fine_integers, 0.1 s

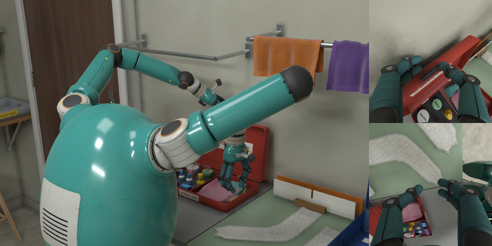R 316 -197 183, 0 0 -100, -99 16 -1, 29, tips 0 -24 145, 12 23 147, -12 23 146. L 670 101 295, 66 -43 -62, -61 -78 -12, 35, tips 0 27 146, 12 -25 147, -12 -26 147. Base. Camera -799 -1033 846, 69 65 -31, 68 -73 -4
31556,-19664,18337,-20351,23896,-69,2938,0,-2384,14547,1151,2260,14675,-1152,2269,14648,67019,10101,29480,25023,-9454,12612,3522,0,2679,14596,1152,-2549,14720,-1151,-2558,14702,0,0,0

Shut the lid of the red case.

31559,-19670,18333,-20351,23896,-67,2960,0,-2334,14543,1152,2255,14668,-1151,2223,14639,67019,10102,29081,25023,-9444,12620,3513,0,2639,14592,1152,-2515,14713,-1151,-2525,14695,-1,4,0
